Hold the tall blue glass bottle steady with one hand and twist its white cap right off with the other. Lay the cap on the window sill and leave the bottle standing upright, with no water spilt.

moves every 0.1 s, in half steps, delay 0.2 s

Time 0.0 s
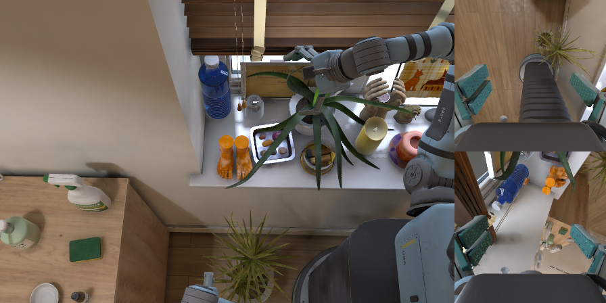C568 R530741387445581519517533407120e619707388 L477774262500600500503500600120e534727246

hold
R497494496496500503500
R494486489493498507500
R488466478484496515500
R480442463474492525500
R472420452463490534500
R469406444456488542500
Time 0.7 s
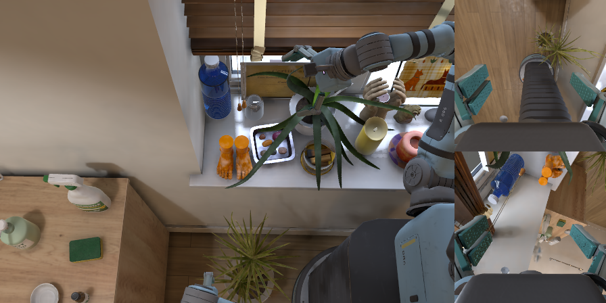C568 R527735384439578511517527405120e620707387 L477774262500600500503500600120e534727246

R468396440452486544500
R470394442451484545500
R473394448449486547500
R478396453447488545500
R483396458444490544500
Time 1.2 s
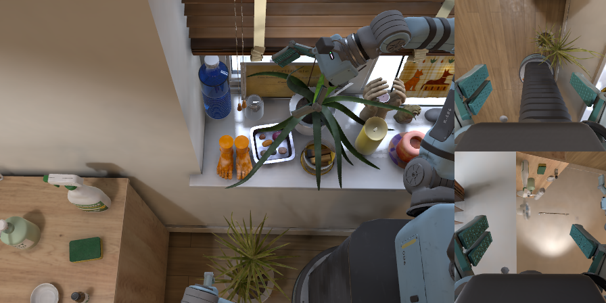C568 R519708368415545474525492403120e623706386 L477774262500600500503500600120e534727246

R490400463444492542500
R495406470443494538500
R503412479443498534500
R508424489446502529500
R513436496450504526500
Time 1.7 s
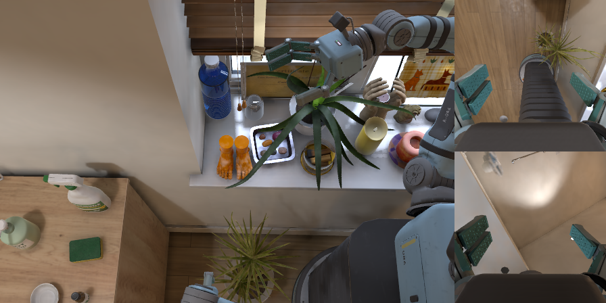C568 R516685359409503459536460416120e623708388 L477774262500600500503500600120e534727246

R516448501455504522500
R517458505460504519500
R518464509464504516500
R520468511464504514500
R527468514462506514500
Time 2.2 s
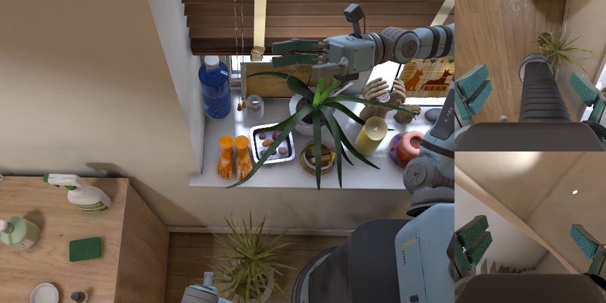C568 R520670359410470469543437436120e626711389 L477774262500600500503500600120e534727246

R533470519458510515500
R540474524458512517500
R545478527460514517500
R539484526467512511500
R525490518479508507500
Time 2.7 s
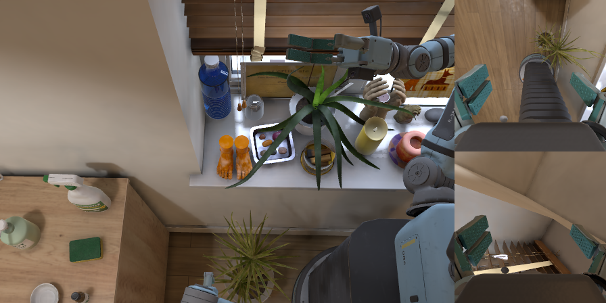C568 R528662364414450491548423458120e630713389 L477774262500600500503500600120e534727246

R514496510488504504500
hold
hold
hold
hold
